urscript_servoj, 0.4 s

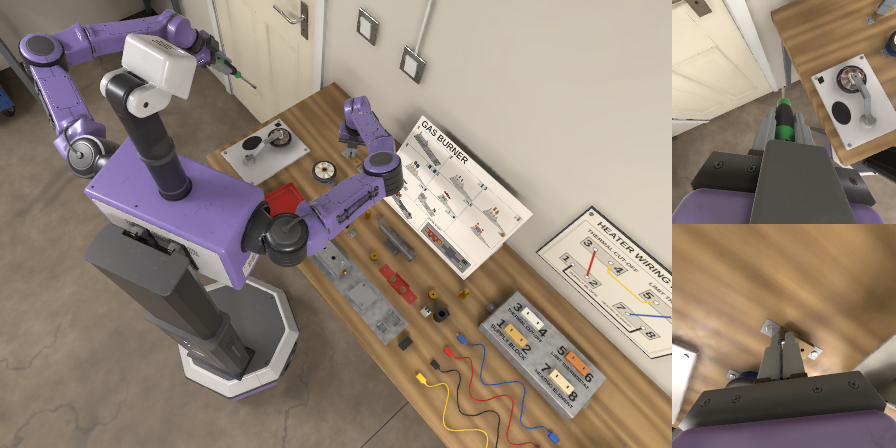R joints 92 32 64 71 78 79 -2, 597 -218 34, 0 0 -100, 27 -96 0, 7. L joints 120 58 53 98 102 51 131, 602 239 212, 40 -42 -82, -85 -50 -16, 25. Torso joints 819. Base. Camera -274 -451 1250, 44 13 -89, 40 -92 7
servoj([1.6008, 0.5611, 1.1151, 1.2386, 1.3583, 1.3747, -0.0306]) # right
rq_move(237) # right
servoj([2.0942, 1.0196, 0.9289, 1.7057, 1.7804, 0.8917, 2.2907]) # left
rq_move(187) # left
set_torso([0.819])
set_base([0.000, 0.000, 0.0000])

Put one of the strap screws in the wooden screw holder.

servoj([1.5853, 0.5574, 1.1161, 1.2288, 1.3592, 1.3601, -0.0293]) # right
rq_move(244) # right
rq_move(231) # left
set_base([0.000, 0.000, 0.0003])
